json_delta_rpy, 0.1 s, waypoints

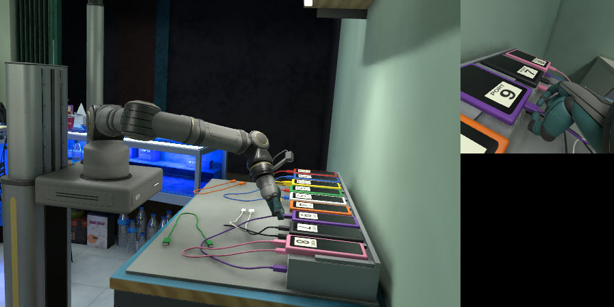R 594 -130 922, 48 -1 -88, -4 -100 -1, 4, tips 13 31 90, 14 57 92, 6 38 53. Base. Camera 618 -1150 1250, -16 97 -17, 98 17 6

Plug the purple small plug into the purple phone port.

{"arm": {"position": {"x": -8.6, "y": -2.4, "z": -0.6}, "rotation": {"roll": -0.5, "pitch": -1.4, "yaw": 2.7}, "grip": 0.04, "thumb": {"thumb_x": 0.1, "thumb_y": 0.0, "thumb_z": -0.1}, "index": {"index_x": 0.0, "index_y": -2.5, "index_z": 0.0}, "middle": {"middle_x": 0.0, "middle_y": -0.9, "middle_z": -0.1}}, "base": {"forward": -0.1, "left": -0.6, "turn_left": 0.0}}
